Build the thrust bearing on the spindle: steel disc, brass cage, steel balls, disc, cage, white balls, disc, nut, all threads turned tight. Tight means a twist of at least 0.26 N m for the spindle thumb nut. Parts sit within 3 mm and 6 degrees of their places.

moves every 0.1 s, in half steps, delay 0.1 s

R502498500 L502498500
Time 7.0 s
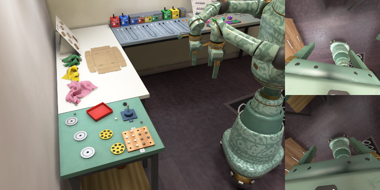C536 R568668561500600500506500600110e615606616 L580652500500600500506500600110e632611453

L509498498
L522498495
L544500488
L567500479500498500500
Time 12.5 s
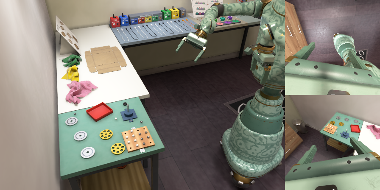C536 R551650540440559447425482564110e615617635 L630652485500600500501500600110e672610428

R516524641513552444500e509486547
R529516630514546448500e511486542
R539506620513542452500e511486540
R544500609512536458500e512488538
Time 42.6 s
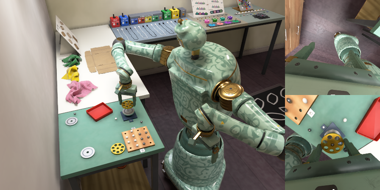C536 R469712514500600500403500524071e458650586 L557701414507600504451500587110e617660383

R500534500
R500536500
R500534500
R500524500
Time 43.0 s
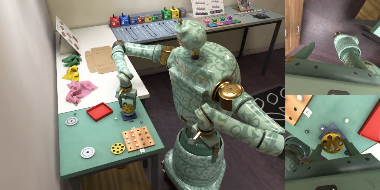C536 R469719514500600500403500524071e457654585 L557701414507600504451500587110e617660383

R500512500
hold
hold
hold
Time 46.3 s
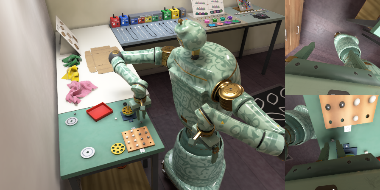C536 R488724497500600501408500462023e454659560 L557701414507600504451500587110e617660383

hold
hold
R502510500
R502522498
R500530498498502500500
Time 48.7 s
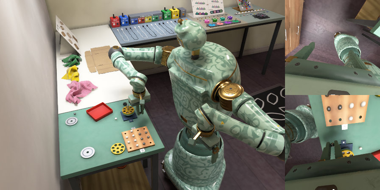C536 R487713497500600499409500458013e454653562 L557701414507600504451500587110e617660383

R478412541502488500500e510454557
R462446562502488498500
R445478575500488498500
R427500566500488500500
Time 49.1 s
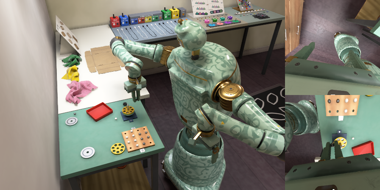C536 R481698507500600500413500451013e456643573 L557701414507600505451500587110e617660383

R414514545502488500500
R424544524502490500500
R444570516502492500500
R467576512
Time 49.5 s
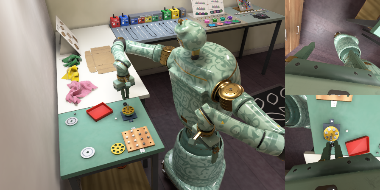C536 R465703515501600500417500444013e458650587 L557701414507600505451500587110e617660383

R484566509500498502500
R495546507
R497528504
R500514502
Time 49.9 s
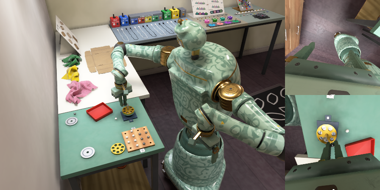C536 R462715517500600500418500443013e458659590 L557701414507600504451500587110e617660383

hold
hold
R500498500
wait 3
R504506499
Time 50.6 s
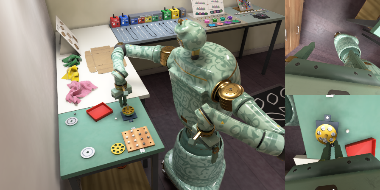C536 R462716517500600500418500443013e458660590 L557701414507600504451500587110e617660383

R507514497
R506520499
R504520499502498500500
R504516501
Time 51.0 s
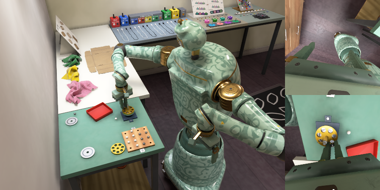C536 R463719517500600500418500442013e458661589 L557701414507600504451500587110e617660383

R502508500500500500504
hold
hold
R500500500
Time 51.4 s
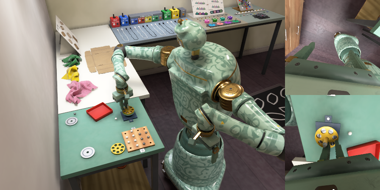C536 R463721517500600500418500442017e458662589 L557701414507600504451500587110e617660383

hold
hold
hold
R498484502
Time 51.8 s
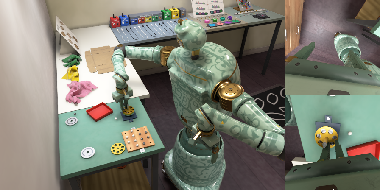C536 R463721517500600500418500442017e458662589 L557701414507600504451500587110e617660383

R496472497500504500500
R494474466500512500500
R492486431500520500500
R491494407500528500500
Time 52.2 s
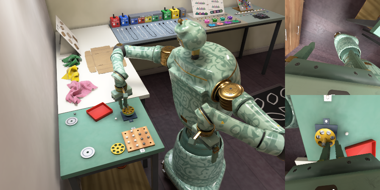C536 R462717510500600500414500449017e456659582 L557701414507600504451500587110e617660383

R496498400500532500506
R512498403500536502500
R531498410500538502500
R555498423498538502500
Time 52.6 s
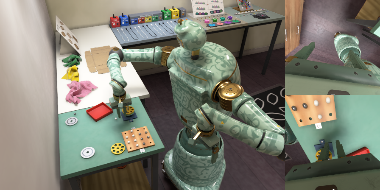C536 R463717492500600501405501468023e454657566 L556701414508600504451500587110e617660383

R572500432498536502500
R580504442498532502500
R579508446500528500500
R564516451500518500500
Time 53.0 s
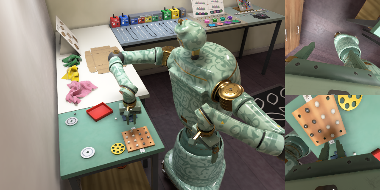C536 R478717478500600500400500493023e455654548 L557701414508600504451500587110e617660383

R545522457498508500500
R524520472
R511514484
R505506493
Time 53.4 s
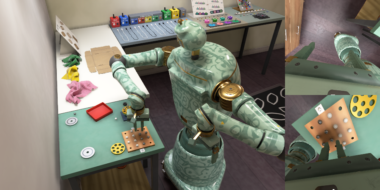C536 R486721470500600500400500499023e458655536 L557701414508600504451500587110e617660383

R502502498500500500500
hold
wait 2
R502508500
R502520500
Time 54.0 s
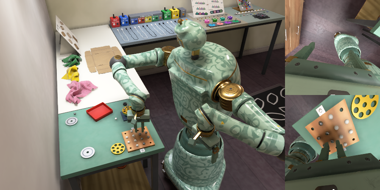C536 R486722470500600500400500499023e458655536 L557701414507600504451500587110e617660383

R502530500
R502532500
R502524500
R500512500
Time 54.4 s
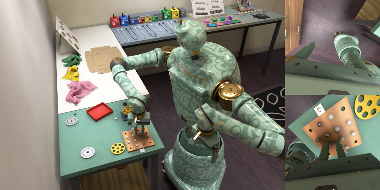C536 R486727470500600500400500499023e458659535 L557701414507600504451500587110e617660383

R500504500
hold
hold
R500498502500500500488
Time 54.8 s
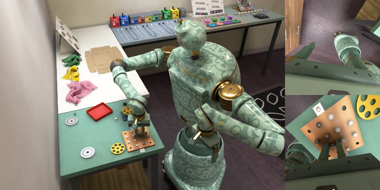C536 R486729470500600500400500499023e458660535 L557701414507600504451500587110e617660383

hold
hold
R502500500
Re500508502
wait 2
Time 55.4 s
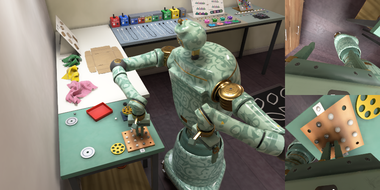C536 R486729470500600500400500499013e458660535 L557701414507600504451500587110e617660383

hold
R500486502
R497468506500502500500
R490446519500508500500
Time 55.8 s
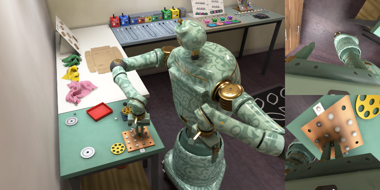C536 R486727470500600500400500499013e458660535 L557701414508600504451500587110e617660383

R479434537500512500500
R464444562498518500500
R452466581500520500500
R446486592500522498500
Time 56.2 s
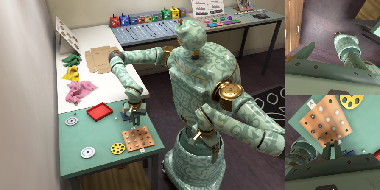C536 R479716481500600499401500511013e455650550 L557701414507600505451500587110e617660383

R444496593500524498500
R446500594500522500500
R449500588502518500500
R457502575502512500500
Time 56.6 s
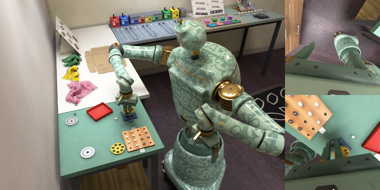C536 R469715498500600499403500524013e454650567 L557701414507600505451500587110e617660383

R465504558502506500500
R476506540
R487506524
hold
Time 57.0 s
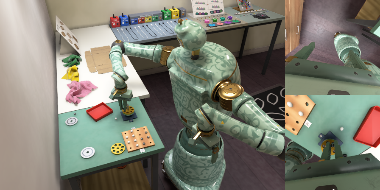C536 R462716509500600499404500529013e456652581 L557701414507600504450500587110e617660383

R500500502
hold
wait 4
R504506503
R505514505
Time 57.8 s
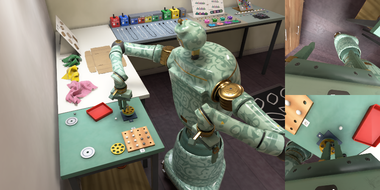C536 R462716510500600500404500528013e456652582 L557701414507600504451500587110e617660383

R507520505500502500500
R506520503
R504514503
R502508502500500500504
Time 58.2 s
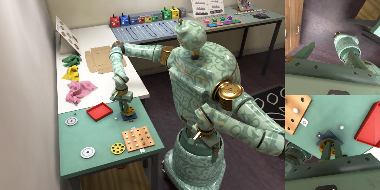C536 R463720510500600500404500529013e456654582 L557701414507600504451500587110e617660383

hold
R500500500
hold
hold
hold
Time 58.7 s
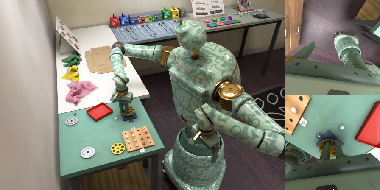C536 R463721510500600500404500529017e456655582 L557701414507600504451500587110e617660383

R498486498
R501474492
R522474471
R546484450
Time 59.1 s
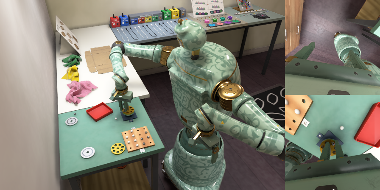C536 R463718509500600500404500529017e456653581 L557701414507600504451500587110e617660383

R562492430
R569498423500502498506
R572500422
R571500424500502500500e505496397
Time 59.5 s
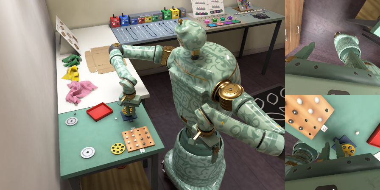C536 R476717495501600500405500530023e454650565 L557701414508600504451500587110e617660383

R567504425
R564510429
R554518441
R541522457
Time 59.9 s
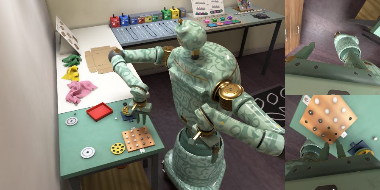C536 R490718479500600501405500531023e456649544 L557701414508600504451500587110e617660383

R525520474
R513512486
R505506493
hold
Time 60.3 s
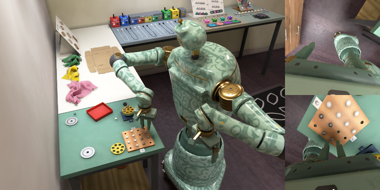C536 R495722474500600500405500531023e459651535 L557701414507600504451500587110e617660383

hold
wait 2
R500510502
R500520500
R500530500500502502500
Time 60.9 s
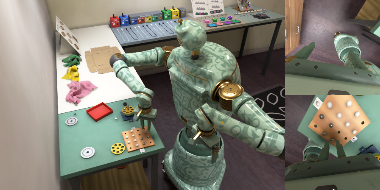C536 R495723474501600500405501530023e459652535 L557701414507600504451500587110e617660383

R502532500
R502524500
R502514500
hold
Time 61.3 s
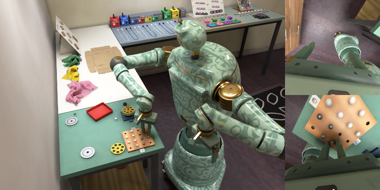C536 R495729474500600500405500531023e459656534 L557701414507600504451500587110e617660383

hold
hold
R500498500500500500488
hold
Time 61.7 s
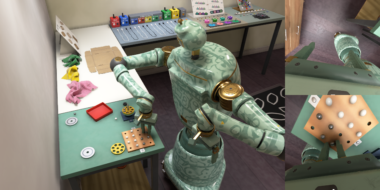C536 R495729474500600500405500531023e459656534 L557701414507600504451500587110e617660383

hold
R500500502
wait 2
R500484502
R499466506
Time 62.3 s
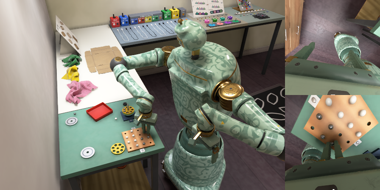C536 R495728474500600500405500531013e459656534 L557701414507600504451500587110e617660383

R492444523
R488432544500502500500
R488444575500506500500
R494466599502506500500e483476592
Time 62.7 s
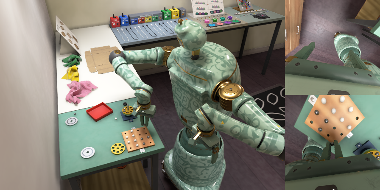C536 R493718480500600499405500532013e458649540 L557701414507600505451500587110e617660383

R495486611502506498500
R489496612502506498500
R468500604500506500500
R446500594500506500500
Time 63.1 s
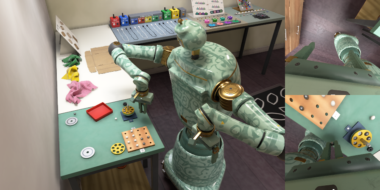C536 R489715505500600499407500537013e455646567 L557701414507600505451500587110e617660383

R427500576502506498500
R415500561502504498500
R420502546
R436502539502502500500
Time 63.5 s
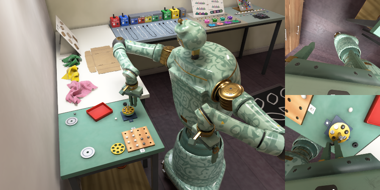C536 R475715517501600500408501540013e458649585 L557701414507600505451500587110e617660383

R458504527
R476506518
R490504508
R497500504
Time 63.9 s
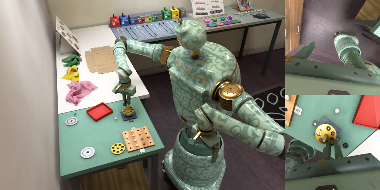C536 R467716522501600500408500540013e460651593 L557701414507600504451500587110e617660383

R500498500500500502500
hold
hold
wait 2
R502508498
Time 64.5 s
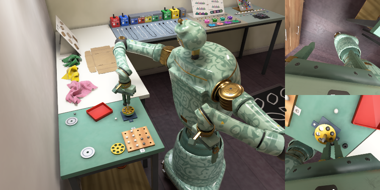C536 R467716522500600500408500540013e461651594 L557701414507600504451500587110e617660383

R503516494
R503522494
R501520496
R500514498
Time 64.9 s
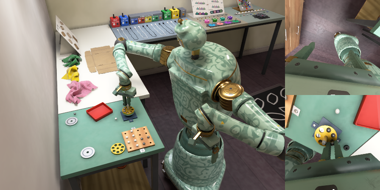C536 R467720521500600500408500540013e460653592 L557701414507600504451500587110e617660383

R502508498498502500504
hold
R500500502500500500500
hold
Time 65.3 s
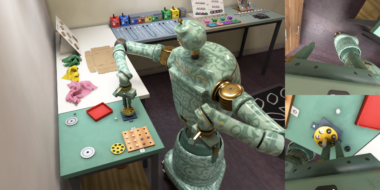C536 R467721521500600500409500541017e460654592 L557701414507600504451500587110e617660383

hold
hold
R502484500
R502464500500498500500
R508440491500492500500
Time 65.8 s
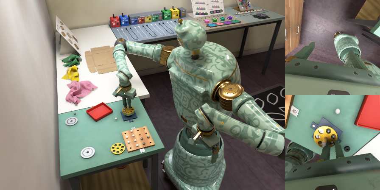C536 R467719521500600500409500540017e460652592 L557701414508600504451500587110e617660383

R517426477500486500506
R538442450500482500500
R554466427500480500500
R557488411500476498500
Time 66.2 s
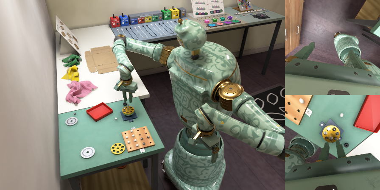C536 R471707516500600500405500532023e459646587 L557701414507600504451500587110e617660383

R551496402500474498500
R536500397500474500500
R522502392498474500500
R514514391498476500500
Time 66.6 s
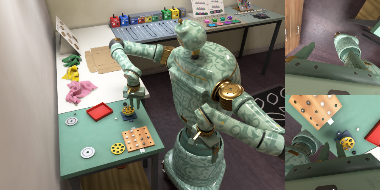C536 R481706496500600501401500515023e456642563 L557701414508600504451500587110e617660383

R514528393498478500500
R516544401498480500500
R520554412498482502500
R521554431498488502500
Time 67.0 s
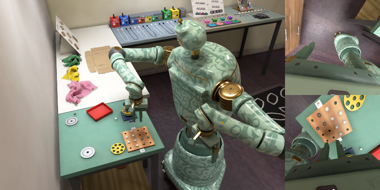C536 R485713472501600501400501497023e459649536 L557701414508600504451500587110e617660383

R518546446
R511532465
R506520479
R502510490
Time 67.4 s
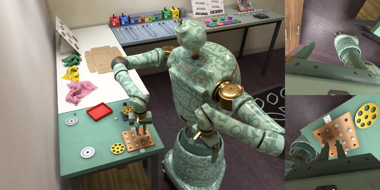C536 R489721462500600501400500494023e462654528 L557701414507600504451500587110e617660383

hold
hold
hold
hold
R502510500
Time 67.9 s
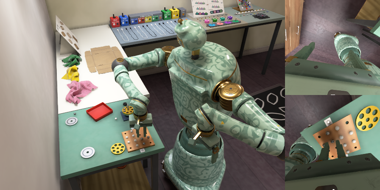C536 R489722461500600500400500494023e462655527 L557701414507600504451500587110e617660383

R502522502
R502530502
R500532502e498530502
R502526500500498500500
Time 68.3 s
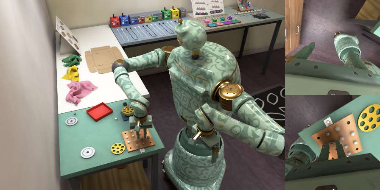C536 R489726461500600500400500494023e462658527 L557701414507600504451500587110e617660383

R500514500
hold
hold
R500500500500502500488
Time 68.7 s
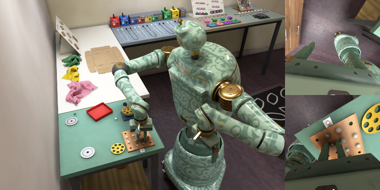C536 R489729461500600500400500493023e462661527 L557701414507600504451500587110e617660383

hold
R500500500500500500500
hold
hold
R500484502
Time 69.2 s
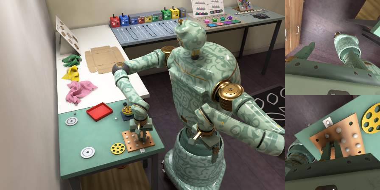C536 R489729461500600500400500493013e462661527 L557701414507600504451500587110e617660383

R497466507500498500500
R492442523500490500500
R482432543500482500500
R469444569500476500500
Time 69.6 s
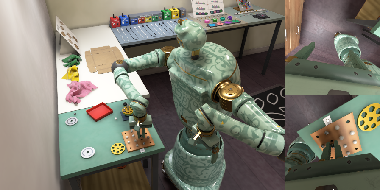C536 R488723463500600500400500490013e461657529 L557701414507600505451500587110e617660383

R458468592500472500500
R455486601500468500500
R454496603500468500500
R454500603502470500500
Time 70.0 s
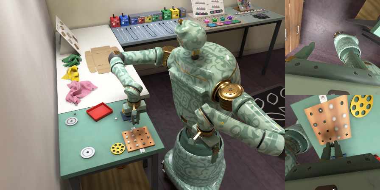C536 R479715482500600499405499469013e454654554 L557701414507600505451500587110e617660383

R457502600502476500500
R464502585502484498500
R471502568502490498500
R479504545
